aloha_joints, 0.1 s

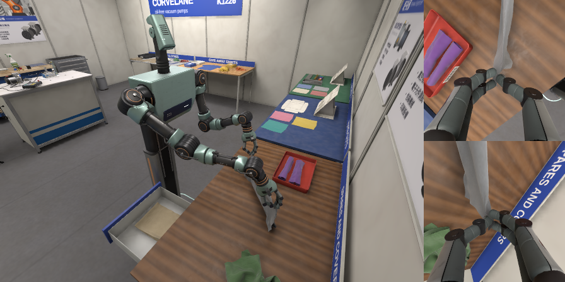R joints 46 -13 45 -4 -60 -32, 749 -72 989, 50 16 -85, 64 60 49, 0, tips 0 -12 144, 12 -1 146, -12 1 145. L joints 5 4 114 7 -101 43, 490 241 989, 30 -6 -95, -74 -65 -20, 0, tips 0 12 145, 12 -4 147, -12 -4 146. Torso joints 854. Base. Camera 827 -705 1716, -47 69 -55, 83 55 -2
[0.079, 0.073, 1.997, 0.130, -1.762, 0.744, 0.00, 0.000, 0.012, 0.145, 0.012, -0.004, 0.147, -0.012, -0.004, 0.146, 0.810, -0.227, 0.780, -0.066, -1.052, -0.555, 0.00, 0.000, -0.012, 0.144, 0.012, -0.001, 0.146, -0.012, 0.001, 0.145, 0.854, 0.000, 0.000, 0.000]

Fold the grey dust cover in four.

[0.073, 0.059, 1.969, 0.135, -1.766, 0.742, 0.00, 0.000, -0.014, 0.131, 0.012, 0.017, 0.135, -0.012, 0.015, 0.136, 0.784, -0.216, 0.792, -0.058, -1.053, -0.566, 0.00, 0.000, 0.011, 0.131, 0.012, -0.019, 0.135, -0.012, -0.016, 0.136, 0.854, 0.000, 0.000, 0.000]
